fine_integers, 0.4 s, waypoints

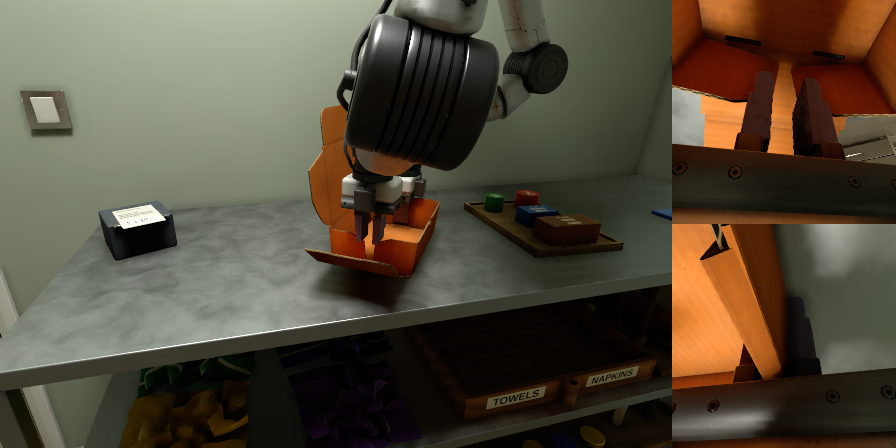R 141 -191 27, 1 0 -100, -16 -99 0, 9. L 181 43 75, 1 0 -100, -98 17 -1, 19. Base. Camera 91 676 347, 22 -90 -37, -97 -24 0
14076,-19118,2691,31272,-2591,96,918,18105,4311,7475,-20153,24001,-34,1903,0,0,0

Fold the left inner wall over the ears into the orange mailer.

13933,-18950,1091,31286,-2635,82,674,18120,5109,9693,-20971,23397,63,2882,12,11,0
